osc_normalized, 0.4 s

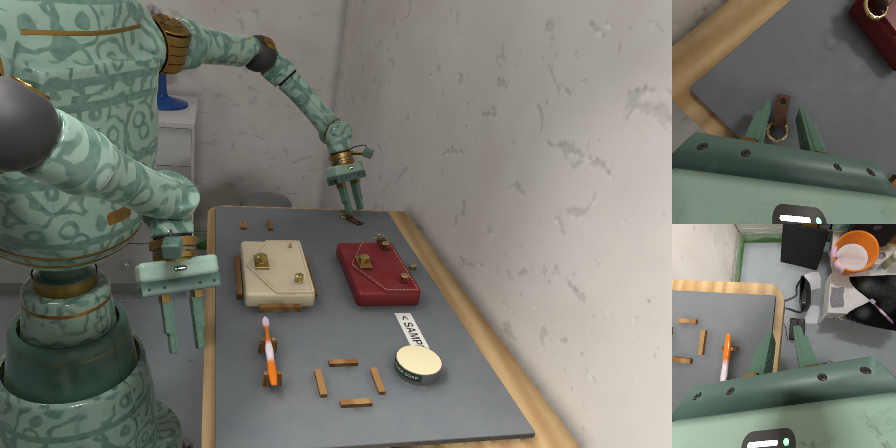R 446 -197 886, 42 -35 -84, -64 -77 0, 27. L 420 602 815, 46 -18 -87, -37 -93 0, 36. Base. Camera 837 -743 1396, -30 86 -41, 92 37 12

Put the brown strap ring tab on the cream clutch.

[0.000, 0.000, 0.000, 0.000, 0.000, 0.000, 0.52, -0.001, -0.003, -0.143, -0.001, -0.001, 0.010, 0.34, 0.000, 0.000, 0.000]
